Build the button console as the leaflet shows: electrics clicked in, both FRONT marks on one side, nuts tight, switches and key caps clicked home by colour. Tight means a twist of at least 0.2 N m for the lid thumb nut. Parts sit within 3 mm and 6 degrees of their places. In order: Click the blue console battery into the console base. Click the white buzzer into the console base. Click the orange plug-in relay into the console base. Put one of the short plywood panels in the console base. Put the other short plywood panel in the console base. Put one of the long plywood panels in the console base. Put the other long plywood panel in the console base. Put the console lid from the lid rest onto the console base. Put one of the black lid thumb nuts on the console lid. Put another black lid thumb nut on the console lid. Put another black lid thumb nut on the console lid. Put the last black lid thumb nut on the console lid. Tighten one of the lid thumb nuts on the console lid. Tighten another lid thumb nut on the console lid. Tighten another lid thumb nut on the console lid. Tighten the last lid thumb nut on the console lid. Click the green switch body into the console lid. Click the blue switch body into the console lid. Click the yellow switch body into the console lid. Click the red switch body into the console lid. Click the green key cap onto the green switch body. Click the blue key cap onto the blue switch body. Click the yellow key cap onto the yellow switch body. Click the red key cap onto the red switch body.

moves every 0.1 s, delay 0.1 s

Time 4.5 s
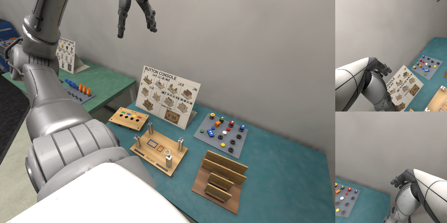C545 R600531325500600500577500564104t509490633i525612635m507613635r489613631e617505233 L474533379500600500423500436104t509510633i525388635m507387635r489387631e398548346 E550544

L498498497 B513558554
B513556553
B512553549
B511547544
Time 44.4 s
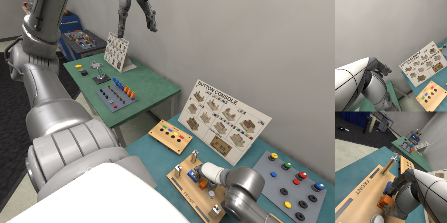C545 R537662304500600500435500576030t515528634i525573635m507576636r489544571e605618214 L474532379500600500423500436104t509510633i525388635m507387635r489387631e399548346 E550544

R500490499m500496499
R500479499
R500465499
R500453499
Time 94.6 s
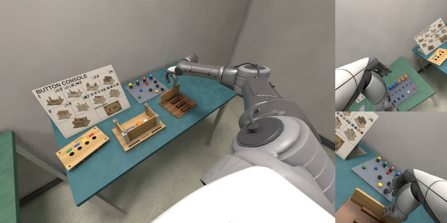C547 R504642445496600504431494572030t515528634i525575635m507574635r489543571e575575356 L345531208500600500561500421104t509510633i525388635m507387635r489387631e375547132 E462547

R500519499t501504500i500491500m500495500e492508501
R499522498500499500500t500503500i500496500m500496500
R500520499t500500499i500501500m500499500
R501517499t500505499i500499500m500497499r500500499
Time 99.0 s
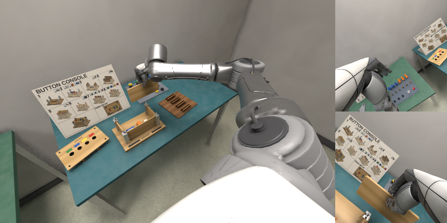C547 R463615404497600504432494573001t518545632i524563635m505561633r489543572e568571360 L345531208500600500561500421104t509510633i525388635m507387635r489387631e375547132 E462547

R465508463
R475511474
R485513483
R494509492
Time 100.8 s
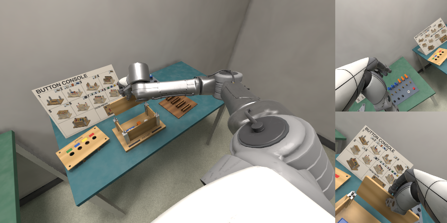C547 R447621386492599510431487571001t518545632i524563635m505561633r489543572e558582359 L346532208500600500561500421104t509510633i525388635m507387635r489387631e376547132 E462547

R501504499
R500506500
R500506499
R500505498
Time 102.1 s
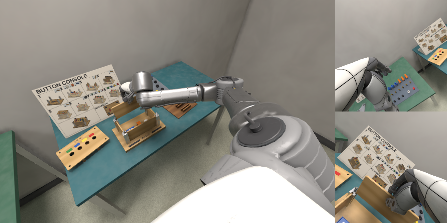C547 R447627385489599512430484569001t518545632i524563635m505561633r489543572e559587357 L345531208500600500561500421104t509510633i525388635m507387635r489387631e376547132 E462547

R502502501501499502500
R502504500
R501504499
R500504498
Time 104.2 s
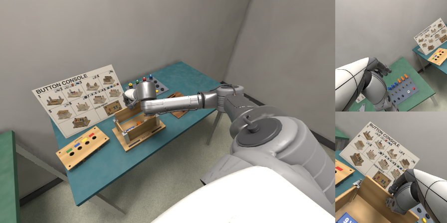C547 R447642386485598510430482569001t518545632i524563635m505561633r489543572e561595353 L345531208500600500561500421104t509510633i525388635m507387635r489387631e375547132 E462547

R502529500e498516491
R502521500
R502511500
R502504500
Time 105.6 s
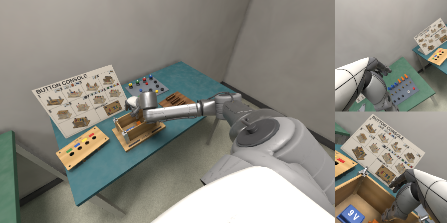C547 R447650387484598511430481569080t511504636i525602638m506598638r488557618e561600350 L345531208500600500561500421104t509510633i525388635m507387635r489387631e375547133 E462547

R499507501t499492498m500509498r502535501
hold
R502495499t500502500i501502499m500500499r502497500
R503487498t501506500i501499499m500494500r500492500
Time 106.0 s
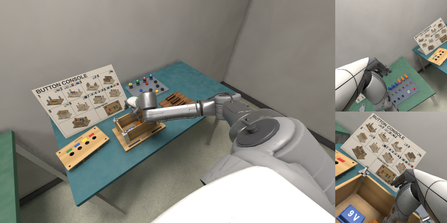C547 R447652386485598510430482569103t509491633i524608636m506612635r489613631e561600349 L345532208500600500561500421104t509510633i525388635m507387635r489387631e376547132 E462547

R500477498t501509500i501496499m500491500r500489500
R495467497t502510500i500495499m500490500r500489500
R487463494499500499500t502510500i500496498m500489500r500489500
R470467485498499497500t501506500i500495499m500489500r500490500e468486514
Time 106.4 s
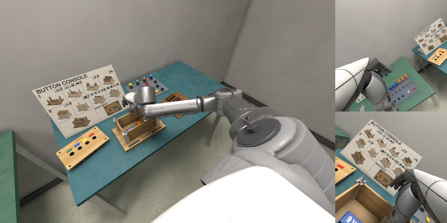C547 R445639385485598510430482569080t511504634i525600636m506599635r489598631e559595353 L345531208500600500561500421104t509510633i525388635m507387635r489387631e375547132 E462547

R454477477498499497500t501506500i500493499m500495500r500495500e451492512
R446489473498499497500t501505500i500495500m500496500r500497500
R444499472498498496500i500495500
R444505471498498496500t500503500
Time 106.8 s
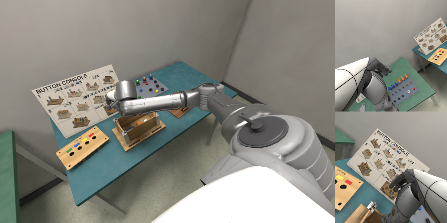C547 R427634376489599507428487569068t512509634i525594635m506593635r489593631e543593356 L345531208500600500561500421104t509510633i525388635m507387635r489387631e376547132 E462547

R445509472498498496500t500501500i500499500
R446512472498498497500i500499500e439502486
R447515472498498497500e441500482
R448519473498498497500e442501476
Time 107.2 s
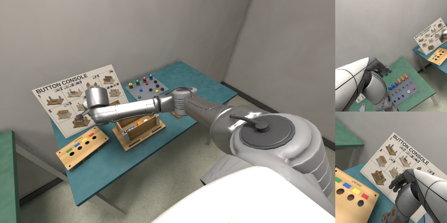C547 R400639363496600503425495566065t512511634i525592635m506592635r489592631e511595350 L346531208500600500561500421104t509510633i525388635m507387635r489387631e376547132 E462547

R452524475498499498500e446503472
R460528480499499499500e455505472
R471529485500499499500e466506475
R484527491
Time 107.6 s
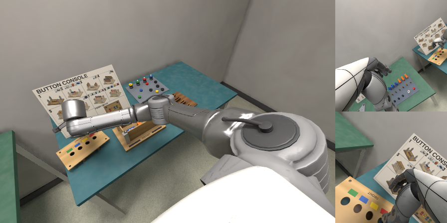C547 R384649355500600500424500565064t512511634i525592635m506592635r489592631e496596342 L346532208500600500561500421104t509510633i525388635m507387635r489387631e376547132 E462547

R494521496500500501500
R500511499500500501500
hold
hold
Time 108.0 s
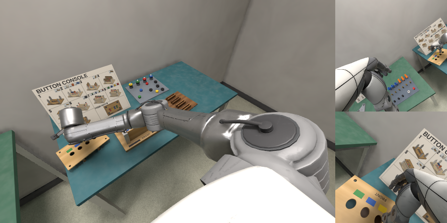C547 R381656353500600500424500565064t512511634i525592635m506592635r489592631e490598336 L346531208500600500561500421104t509510633i525388635m507387635r489387631e376547132 E462547

hold
R501503501
R502507501500499500500
R502512501
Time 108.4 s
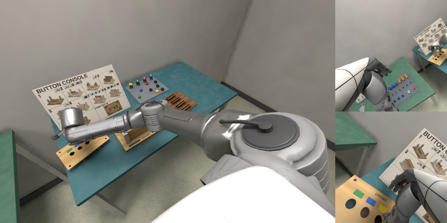C547 R381658353500600500424500565064t512511634i525592635m506592635r489592631e490599336 L346531208500600500561500421104t509510633i525388635m507387635r489387631e376547132 E462547

R503515502500499501500
R502517501
R502517500
R501513500500500500500
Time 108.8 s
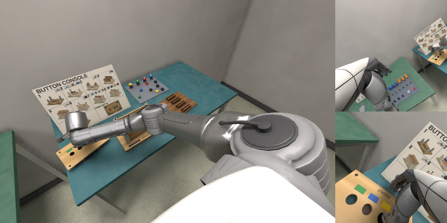C547 R381664354500600500423500564064t512511634i525592635m506592635r489592631e490601334 L346531208500600500561500421104t509510633i525388635m507387635r489387631e376547132 E462547

R502509500
hold
hold
hold
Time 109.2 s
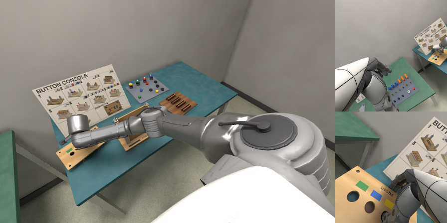C547 R381668354500600500423500564064t512511634i525592635m506592635r489592631e489603332 L346531208500600500561500421104t509510633i525388635m507387635r489387631e376547132 E462547

R501499500
Rt500502500i500498500m500498500r500498500
Rt501505500i500495500m500495500r500495500
Ri500495500m500495500
Rt501505500i500495500m500495500r500495500
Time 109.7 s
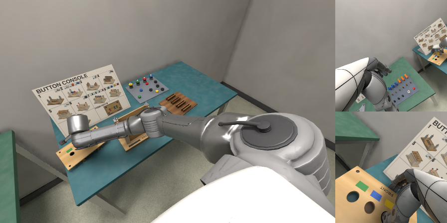C547 R381668354500600500423500564061t512513634i525589635m506590635r489590631e489603332 L346531208500600500561500421104t509510633i525388635m507387635r489387631e376547132 E462547

Rt500499500i500495500m500495500r500495500
Rt501513499i500493499m500497499r500495500
Rt502529495i499487498m500494498
Rt504542489i498481496m500491497r500495499
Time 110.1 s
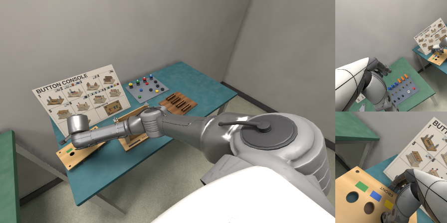C547 R381668354500600500423500564056t512513634i525585635m506585635r489585632e489603332 L346531208500600500561500421104t509510633i525388635m507387635r489387631e376547132 E462547

Rt504539490
Rt504540489i499478496m500488498
Rt504539489
Rt504539489
Rt504539489
R502497500t503539489
R502489499500499500500t503539489
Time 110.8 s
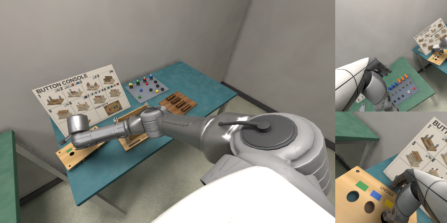C547 R381668354500600500423500564053t513517634i525585635m507586635r489586631e489603332 L346531208500600500561500421104t509510633i525388635m507387635r489387631e376547132 E462547

R503478499500496500500t503539489
R505464495500489500500t504540489e510482521
R511455491500480500500t504540488e518476531
R519453484500473500500t504540488e526474535
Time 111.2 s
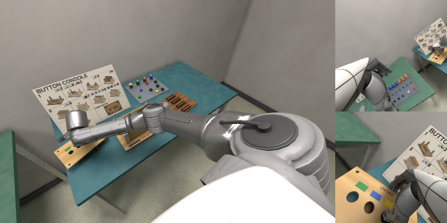C547 R382660353500600500419500558053t513516634i525585635m507585635r489586631e492600337 L346531208500600500561500421104t509510633i525388635m507387635r489387631e376547132 E462547

R526458478499468500500t504540488e530473534
R530467474499466499500t503539489
R532475473499466499500t503539489
R533482473499466499500t503539489
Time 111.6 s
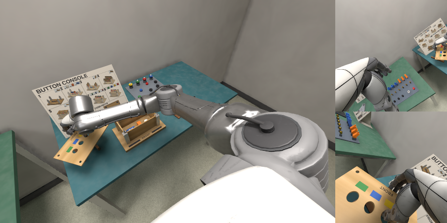C547 R391643345499600501402499519052t513517634i525585635m507586635r489586631e504589350 L346531208500600500561500421104t509510633i525388635m507387635r489387631e376547132 E462547

R533485475498466499500t503539489
R534488477498465499500t503539488
R534490479498465499500t503539488
R535492482499466499500t503539489
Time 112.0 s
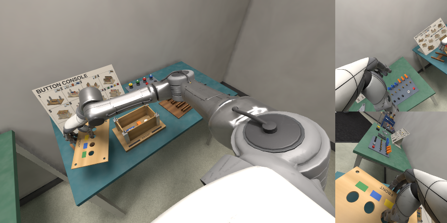C547 R406637333499600501407500464053t513517634i525585635m507586635r489586631e516576360 L346531208500600500561500421104t509510633i525388635m507387635r489387631e376547132 E462547

R536493486499466499500t503539489
R538495491499466499500t503539489
R539496496499466499500t503539489
R539498503499466499500t503539489
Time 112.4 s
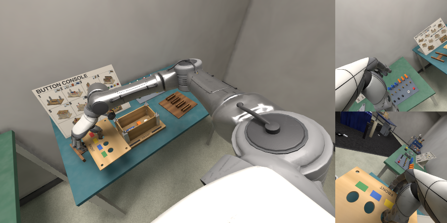C547 R421635328499600501434500425053t513517634i525585635m507586635r489586631e522570363 L346531208500600500561500421104t509510633i525388635m507387635r489387631e376547132 E462547

R538499511499466498500t503539488
R535499518499466498500t503539488
R533499523500466499500t503539489
R532500528500465499500t503539489e492494500
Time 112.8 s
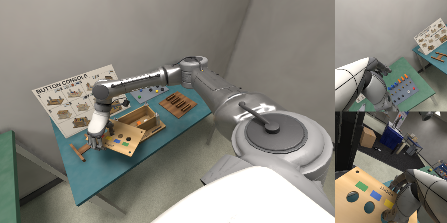C547 R435635333499600500478500403052t513517634i525585635m507586635r489586631e524569364 L346531208500600500561500421104t509510633i525388635m507387635r489387631e376547132 E462547

R531500532500465498500t503539489e489491500
R529500537500466498500t503539488
R529501541501467499500t503539488
R528502543501469499500t503539489
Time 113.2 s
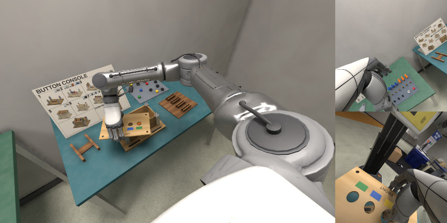C547 R448635347499600499527500404052t513517634i525585635m507586635r489586631e522567364 L346531208500600500561500421104t509510633i525388635m507387635r489387631e376547132 E462547

R527504543501472499500t503539489
R522506535501479499500t503539489e491496500
R515506525501486499500t503539488e492493500
R509504513501492499500t503539488e494496499
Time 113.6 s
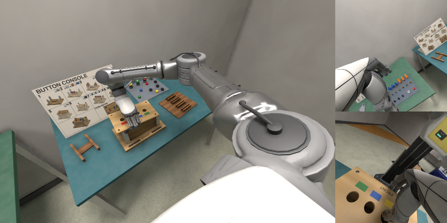C547 R457637362499600499557500418052t513517634i525585635m507586635r489586631e521566364 L346531208500600500561500421104t509510633i525388635m507387635r489387631e376547132 E462547

R504501505501497499500t503539488e495498499
Rt503539488
Rt503539489
R501499499501500500500t503539489
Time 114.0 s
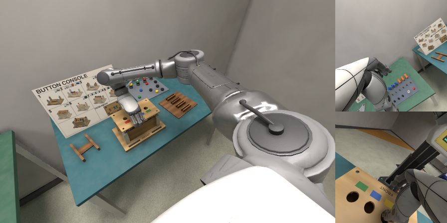C547 R458639365500600499562500422052t513517634i525585635m507586635r489586631e520564364 L346531208500600500561500421104t509510633i525388635m507387635r489387631e376547132 E462547

R501501499502501499500t503539489
R500503499503501498500t503539488
R501504500t503539488
R501505500t503539489
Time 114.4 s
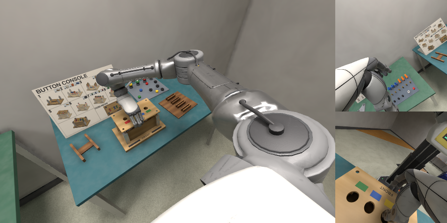C547 R458640365502600502562501421052t513517634i525585635m507586635r489586631e519565363 L346531208500600500561500421104t509510633i525388635m507387635r489387631e376547132 E462547

R502505500t503539489
R502505499t503539488
R502503500t503539488
Rt503539489i498478496
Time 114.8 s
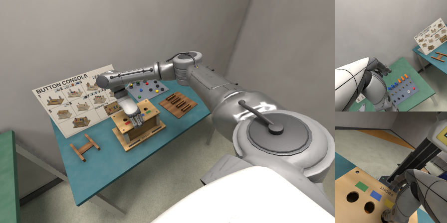C547 R458642365502600502561501421053t513517634i525585635m507586635r489586631e519566363 L346531208500600500561500421104t509510633i525388635m507387635r489387631e376547132 E462547

Rt503539489
Rt503539488
R502499500t503539489
R502503500t503539489
R502506500t503539489
R502508500t503539488
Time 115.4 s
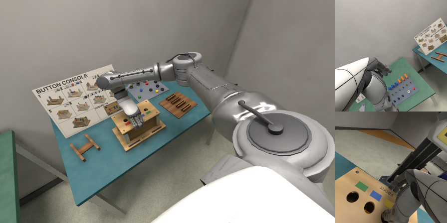C547 R458643365502600502562501421053t513517634i525585635m507586635r489586631e518567363 L346531208500600500561500421104t509510633i525388635m507387635r489387631e376547132 E462547

R502508500t503539489
R502506500t503539489i498478495
Rt503539489
Rt503539489
